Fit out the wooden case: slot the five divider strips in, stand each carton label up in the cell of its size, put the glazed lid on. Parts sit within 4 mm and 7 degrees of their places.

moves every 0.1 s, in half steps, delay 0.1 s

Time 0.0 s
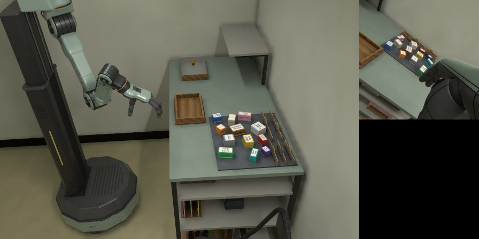C538 R450723563500600500600500506115t519487648i527625649m505626650r484626645e383727603

hold
B500500498
B500500491
B500500481
B500500472
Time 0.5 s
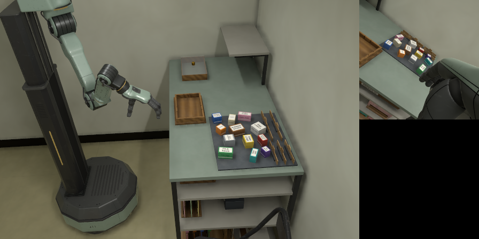C538 R447723559500600500600500503115t519487648i527625649m505626650r484626645e381727601

R499500497 B500500464
B500500457
R498500499 B500500451
B500500446
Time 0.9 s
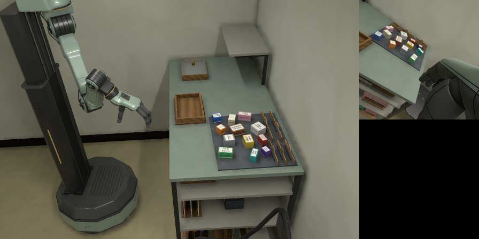C538 R435723544500600500600500490115t519487648i527625649m505626650r484626645e375727595

R498500499 B500500441
B500500438
B500500436
B500500436
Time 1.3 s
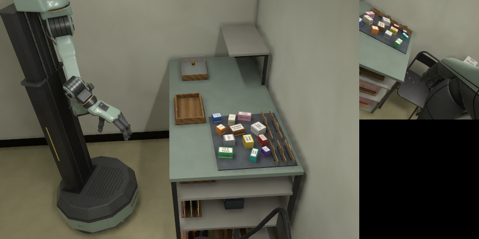C538 R413723526500600500596500471115t519487648i527625649m505626650r484626645e364727586

B500500437
B500500439
B500500442
B500500447
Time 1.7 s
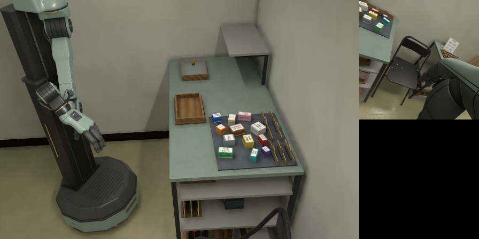C538 R389723512500600500589500454115t519487648i527625649m505626650r484626645e352727581

B500500453
B500500459
B500500466
R502498501 B500500475
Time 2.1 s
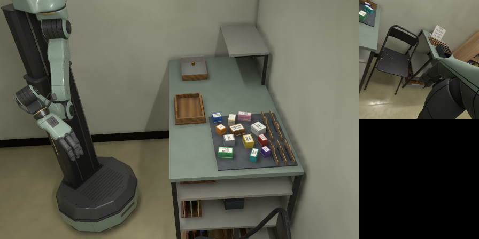C538 R370723505500600500582500443115t519487648i527625649m505626650r484626645e343727578

B500500484
R504500501 B500500493
B504500495
B512500488
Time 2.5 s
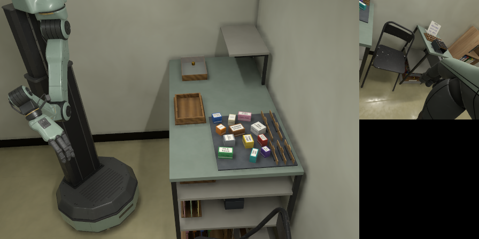C538 R366723503500600500580500440115t519487648i527625649m505626650r484626645e341727577

B522500477
B532499468
R502502494 B541499459
B547498452
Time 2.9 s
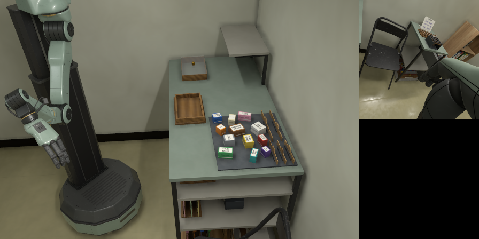C538 R364723494500600499575499434115t519487648i527625649m505626650r484626645e344727571

B552497446
R498502499 B556497443
B558497443
B558497442
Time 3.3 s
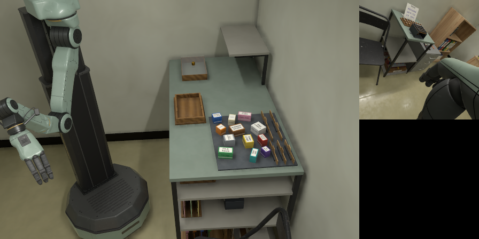C538 R355723475500600500563500422115t519487648i527625649m505626650r484626645e348727555

R500500500 B557497443
B553497446
B547498452
B541498460
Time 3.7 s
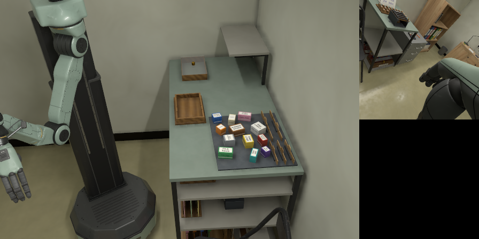C538 R342723454500600500547500412115t519487648i527625649m505626650r484626645e350727532

B533499467
B524499476
R501498503 B514499486
hold
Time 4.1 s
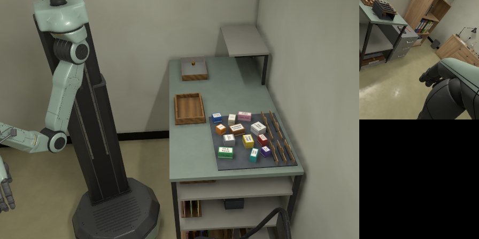C538 R336723446500600500540500409115t519487648i527625649m505626650r484626645e350727524

B501499504
B501499510
R503500499 B502499516
B503499521
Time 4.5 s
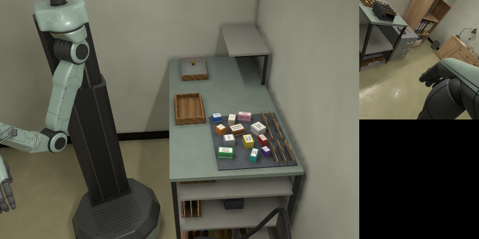C538 R338723446500600499542499409115t519487648i527625649m505626650r484626645e351727523

B505499527
B506500533
R502498501 B506500539
B507500544
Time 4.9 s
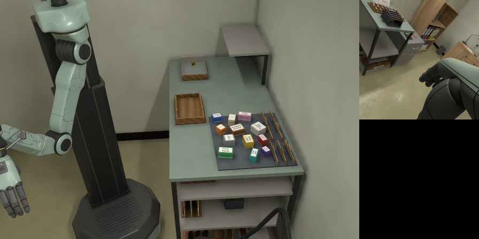C538 R352723441500600500550500413115t519487648i527625649m505626650r484626645e357727519

R502500501 B508500548
B509500552
R502500501 B509500556
B510500559
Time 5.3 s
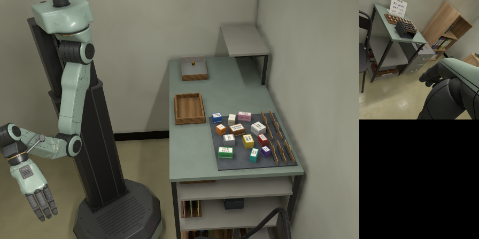C538 R377723437500600500562500422115t519487648i527625649m505626650r484626645e369727515

B511500562
B511500566
B511500569
R502500501 B511500570
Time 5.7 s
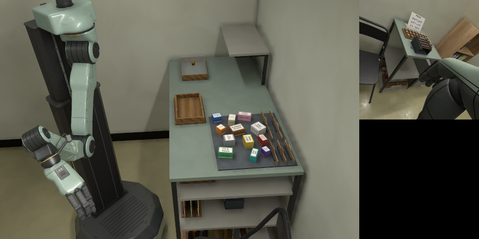C538 R409723436500600500576500435115t519487648i527625649m505626650r484626645e386727512

B512500570
B512500571
B512500572
B511500571
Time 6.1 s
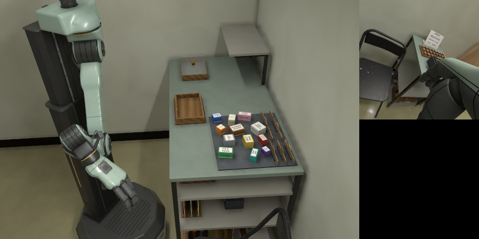C538 R443723443500600500588500452115t519487648i527625649m505626650r484626645e404727512

B511500570
B511500568
B511500566
B511500564
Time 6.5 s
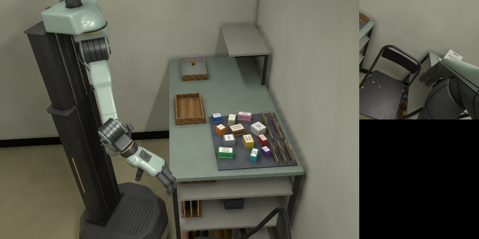C538 R477723458500600500596500473115t519487648i527625649m505626650r484626645e426727518

B511500561
B510500557
B509500552
B508500547
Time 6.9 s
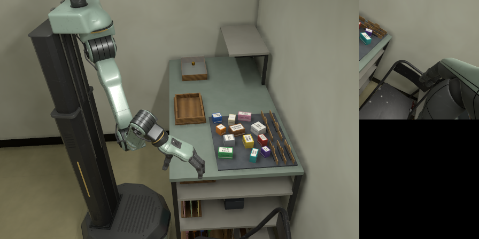C538 R498723472500600500599500488115t519487648i527625649m505626650r484626645e437727523

R498500499 B507500543
B506500537
R498500499 B505500531
B504500525
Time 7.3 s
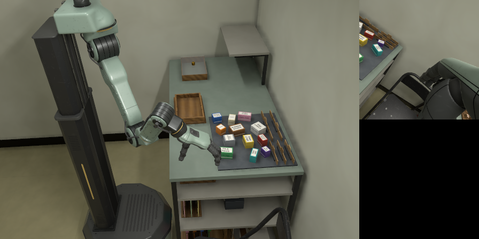C538 R512723486500600500600500501115t519487648i527625649m505626650r484626645e447728529

R498498499 B504500519
B503500512
R499500497 B502500507
hold
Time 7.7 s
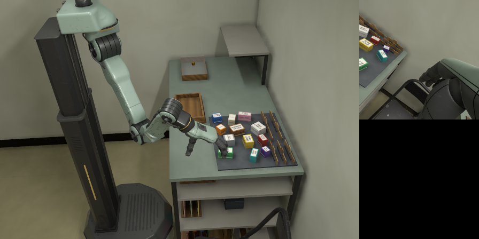C538 R519723493500600500600500506115t519487648i527625649m505626650r484626645e451727532

hold
hold
B500500500
Ri501500500r500492501
Ri502500500m501500500r500462497
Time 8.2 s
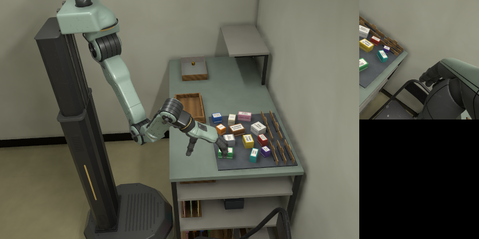C538 R519723493500600500600500506115t519487648i527625649m505626650r484626645e451727533

Ri503500500m502500500r502428468
Rm503500500r502436444
Rr504465441
Rr502492464
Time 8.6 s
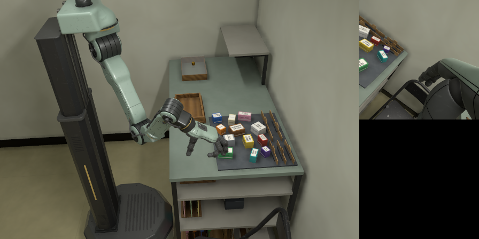C538 R519723493500600500600500506115t519487648i530625649m507626650r485556616e451727533

hold
hold
R506504502498512493500t500503501i500494501m500497500
R514510508497524486500t500506501i500491501m500493500
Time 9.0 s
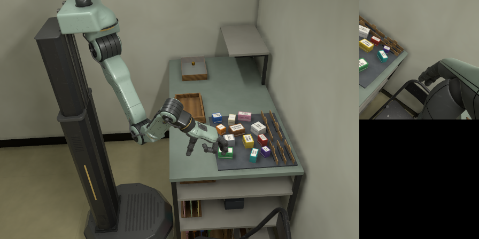C538 R519723493500600500600500506115t519487647i530625649m508626650r487548580e451727533

R525516518495536479500t500509501i500489500m500490500
R535520531492540476500t500511500i500490500m500489500
R548522559t500511500i500490500m500489500
R559520587500500500500t500511500i500490500m500489500
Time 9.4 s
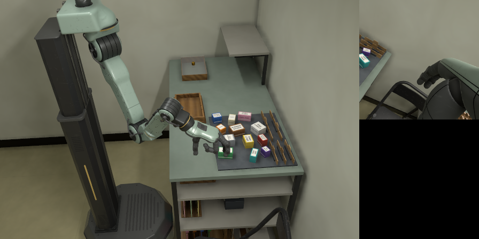C538 R525726496514599494597485482098t520497649i530612650m508616650r487548580e446735544

R566518598503482510500t500510500i501489500m500490500
R564516601505474515500t500511500i501489500m500489500
R562516601505476515500t500511500i500489500m500489500
R563516599503482510500t500511500i500489500m500489500
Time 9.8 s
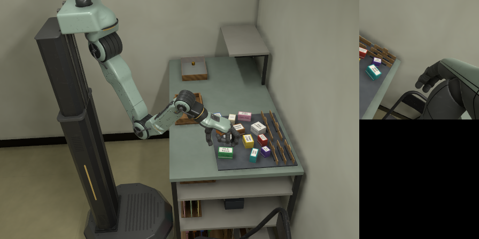C538 R540731519507600497599493493068t520511649i531597650m508600650r487548580e455734553

R565518599502488505500t500510500i500489500m500489500
R566520598503492503500t500509500i500489500m500489500
R566520596501494503500t500509500i500489500m500489500
R566522596501496503500t500510500i500489500m500489500
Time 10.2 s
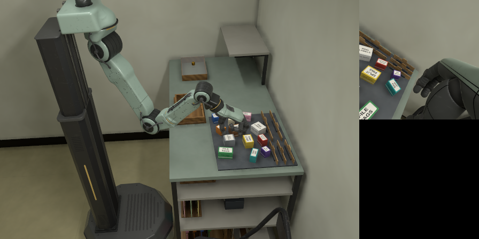C538 R554735541502600499600498501042t520524649i531583650m508586650r487548580e462733561

R568522596502496501500t500510500i500494500m500489500
R568522596t500511500i500495500m500495500
R566522596t500504500m500496500
R567522594501498498500t500504500
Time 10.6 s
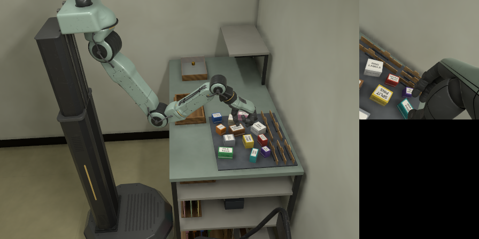C538 R568740559500600500600500503022t520534649i531575650m508575650r487548580e468730568

R569522595t500502499i500498499m500497499r500500499
R569522595t500508498i499496499m500495499r500500497
R569522595501500498500t500501500i500501500m501500500r499500500
R569522595m500501500r500500501
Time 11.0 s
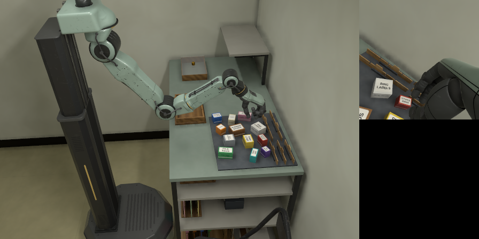C538 R585745583500600500600500504012t520541648i530571649m508571649r487548578e479724579

R569522595501500498500
R568522592
R564518586
R556516577
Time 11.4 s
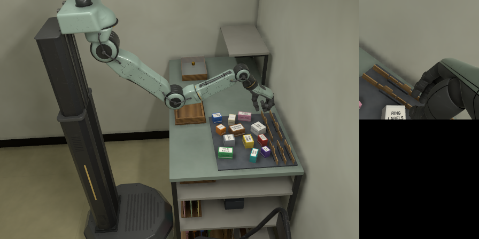C538 R600751604499600500600501505016t520539649i531574650m508573649r487548580e489713588

R544512559
R530510539
R517504517
hold
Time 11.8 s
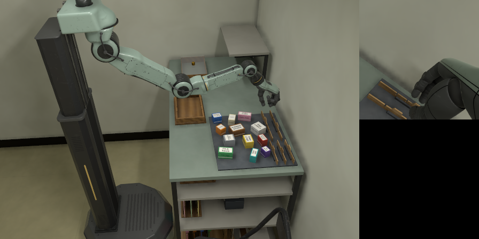C538 R608753615499600499600501505016t520539649i531574650m508573649r487548580e495706593

hold
hold
hold
hold
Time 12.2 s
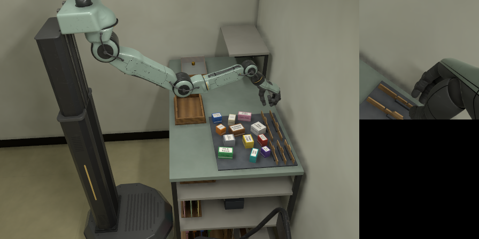C538 R609753616500600500600500505016t520539649i531574650m508573649r487548580e495706593

R500504500
R500516500e502514501
R500534500e502532501
R500546500e500542500
R500550500e500542500
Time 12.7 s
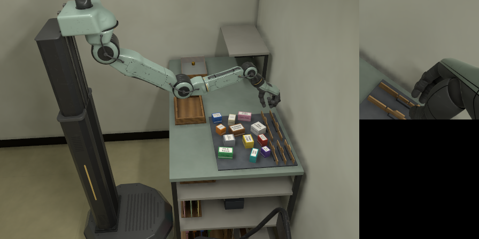C538 R609757616500600500600500505016t520539649i531574650m508573649r487548580e495709593

R500544500e500540500
R498538499e500538500
R500534500e500536500
R500536500e502536501
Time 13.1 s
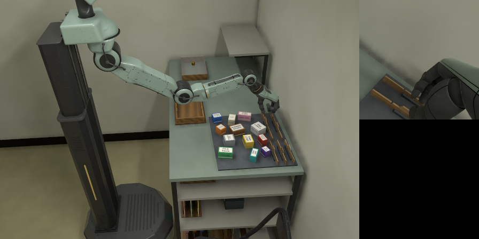C538 R609768616500600500600500505016t520539649i531574650m508573649r487548580e495720593

R500532500e502536501
R500520500e502532501
hold
hold
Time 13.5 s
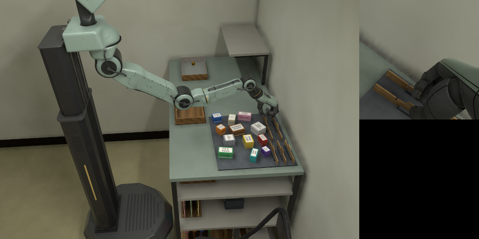C538 R609774616500600500600500505016t520539649i531574650m508573649r487548580e495726593

hold
hold
hold
R500512500t500504500i500496500m500497500
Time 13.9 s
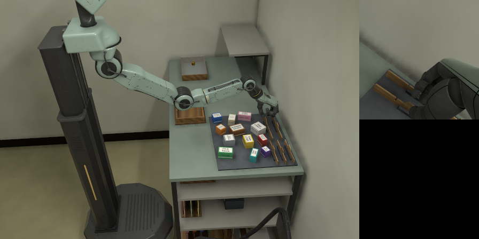C538 R609774616500600500600500505016t520539649i531574650m508573649r487548580e495726593

R500524500499500502500t500505500i500495500m500496500
R501528498t500505500i500494500m500496500
R501522498t500505500i500494500m500496500
R498514499t500504500i500494500m500496500
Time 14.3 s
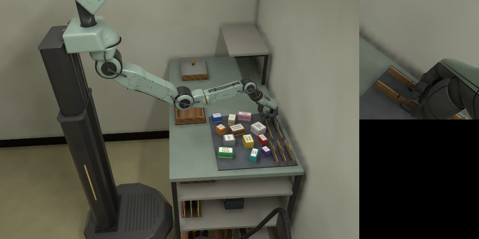C538 R609779615499600500600501505005t520544649i531568650m508569649r487548580e495726593

Rt500504500i500494500m500496501
Ri500499499m500496500
Rt500501499i499497499m500500499
Rt500507497i498495498m500498498r500500499
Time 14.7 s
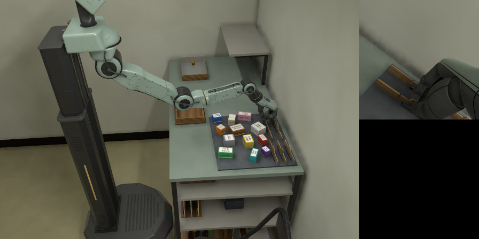C538 R609779615500600500600500505001t520545649i531565650m508565650r487548580e495726593

Rt501513496i498492498m500496498r500500496
Rt502516495i498491497m499494498
R500496500r500500496
R500484500i498490496m499494497r500500497
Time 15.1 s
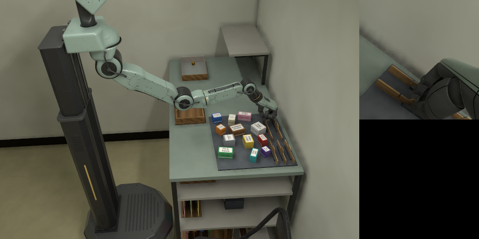C538 R609779615500600500600500505000t520547648i531564651m508565649r487548576e495726593

R500466500r500500497
R500448500r500500497
R495440502i498492497r500501497
R472446513r500501497
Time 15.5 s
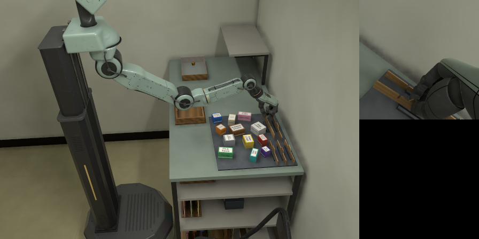C538 R609771615500600500600500505000t519547649i531563650m508565649r487548572e495726593

R443460526500500500500
R417478537r500501497
R405494543500500500500
R399502545
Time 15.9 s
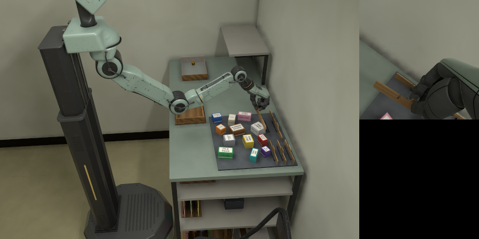C538 R593763623501600500600499504000t519547648i531564650m508565649r487550569e484737596

R399502545r499502499
R401502546497500501500
R401502546
R399502547500498500500
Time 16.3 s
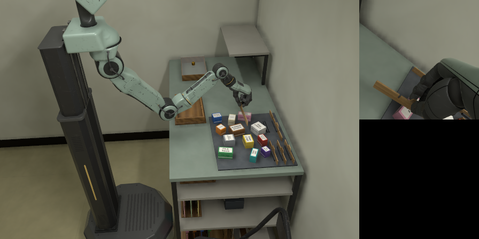C538 R571763633502600499600498504000t519547648i531564650m508565649r486552568e469748600

R399502545
R399504545499500502500
R401502546499500502500
R399502545
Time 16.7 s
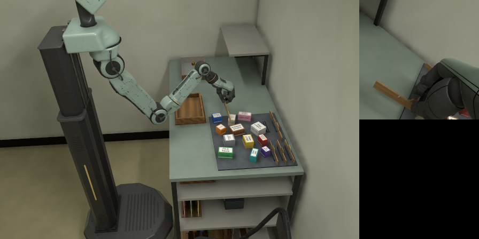C538 R549763644503600500600497505000t519547648i531564650m508565649r486552568e455755602

R399502545498500499500
R401502548
R401502548
R399502545
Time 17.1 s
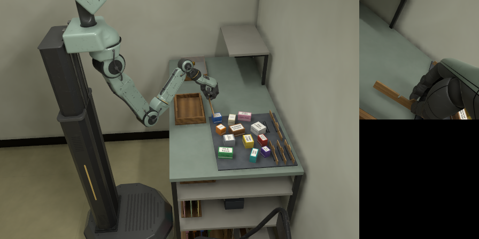C538 R527763654505600499600496505000t519547648i531564650m508565649r486552568e443759603

R402502544
R409504543500500500500
R420510536
R448522523
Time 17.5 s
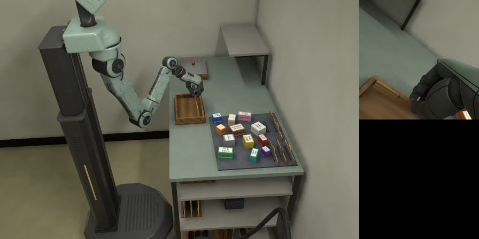C538 R507764663505600499600495505000t519547648i531564650m508565649r486552568e434761603

R479532511499498502500
R495522502
hold
R500500500
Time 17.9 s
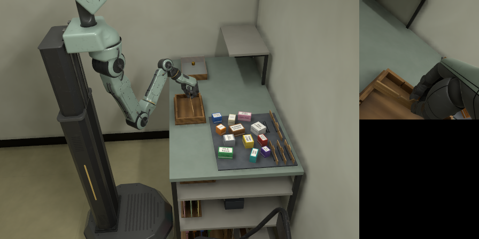C538 R504769665505600499600495506000t519547648i531564650m508565649r486552568e431762601

hold
hold
hold
R500502500500502500500
R500504500497504501500
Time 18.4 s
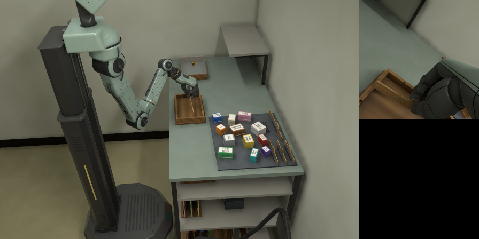C538 R504769665504600499600496505000t519547648i531564650m508565649r486552568e431762601

R502504501497504501500
R502504501499504502500
R500504500499504502500
R500504500499504502500
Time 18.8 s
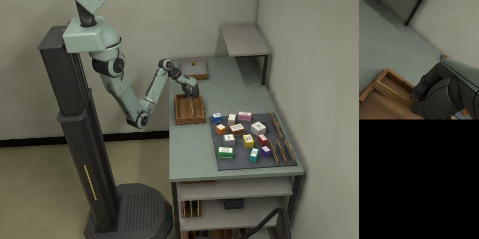C538 R505770665503600497600497502000t519547648i531564650m508565649r486552568e432762602

hold
hold
Ri498491497m500495498
hold
hold
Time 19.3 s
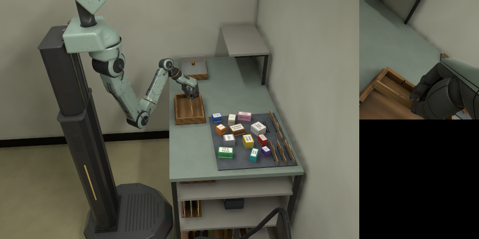C538 R505770665503600497600497501000t519547648i531563650m508565650r486552568e432761603

hold
R502502501
R502504501
R500504500
